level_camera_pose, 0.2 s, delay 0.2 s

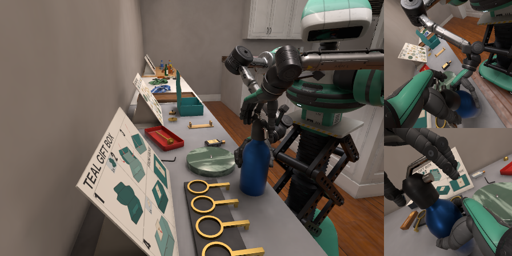R 205 350 594, -17 42 -89, -98 0 18, 77, tips 15 1 124, 20 92 125, 4 95 125, -12 94 121, -28 91 109. L 213 235 608, 0 100 -1, 19 -1 -98, 96, tips 15 7 124, 20 -107 123, 4 -106 125, -13 -100 122, -28 -99 105. Base. Camera 1256, 0 37 93, 100 -1 0
R551587398483542411402500518077t500500500i500500500m500500500r500500500l500500500 L553559402500600499519499402096t500500500i500500500m500500500r500500500l500500500 B500500500

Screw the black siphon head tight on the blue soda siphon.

R551588398483542411402500518062t502546493i499472499m501487499r501493500 L554558403500600499519499402083t501489502i501511503m500505500
